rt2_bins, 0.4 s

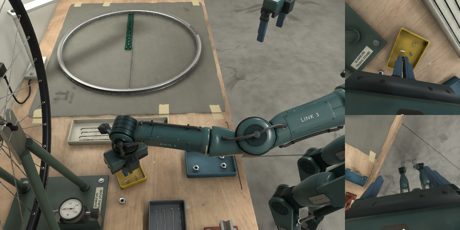R 412 64 263, 0 0 -100, 0 -100 0, 110. L 481 654 31, 13 -3 -99, -21 -98 0, 5. Camera 52 930 796, 46 -51 -73, -74 -68 0

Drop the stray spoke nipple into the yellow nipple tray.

0 128 128 128 128 128 128 0 128 128 120 128 128 128 255
